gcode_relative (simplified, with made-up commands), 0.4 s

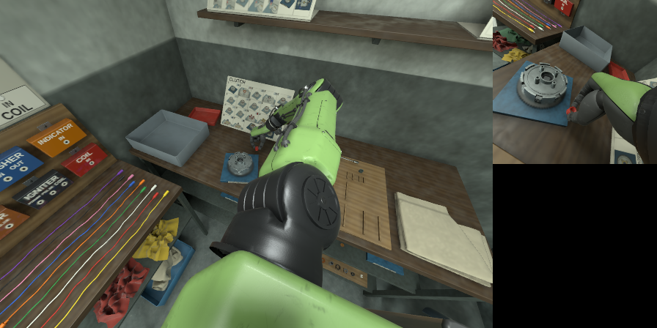R 275 -644 99, -4 10 -99, 99 10 -3, 4, tips 15 33 125, 15 60 126, 7 44 67, -10 41 59. Base. Head -66 52. Camera 81 -69 727, 25 -56 -79, -91 -41 0

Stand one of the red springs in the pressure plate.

G91 G1 X26.5 Y29.1 Z16.2 A-2.3 B-2.0 C15.6 S0.0
